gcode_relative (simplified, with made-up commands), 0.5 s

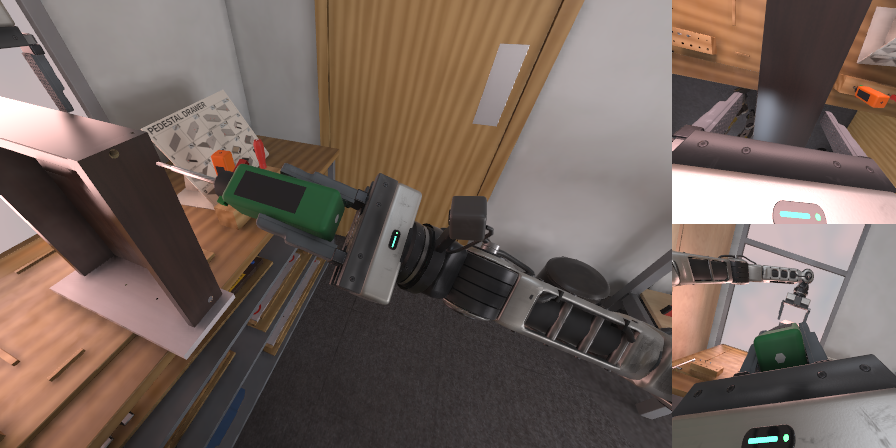R 324 22 399, 27 89 36, 75 -43 50, 42. L 519 387 422, 2 3 -100, 88 -47 0, 110. Base. Camera 124 -8 541, 75 -8 -66, -10 -99 0

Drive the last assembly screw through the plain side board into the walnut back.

T1 G91 G1 X0.0 Y0.0 Z0.0 A0.0 B0.0 C0.0 S31.7
T2 G91 G1 X-0.9 Y-0.9 Z35.4 A0.0 B0.0 C0.0 S110.0
